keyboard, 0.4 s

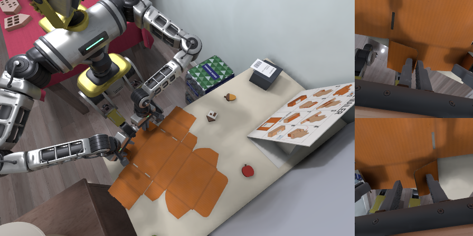R -271 746 194, 13 98 18, -55 22 -81, 50. L -198 746 298, -13 97 -19, -58 -23 -78, 9. Base. Camera 800, -5 91 42, 100 5 0

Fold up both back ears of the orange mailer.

R> d25 r47 s70 k3 q4 j2 z40 L> d75 r47 s1 i3 e3 l3 z57
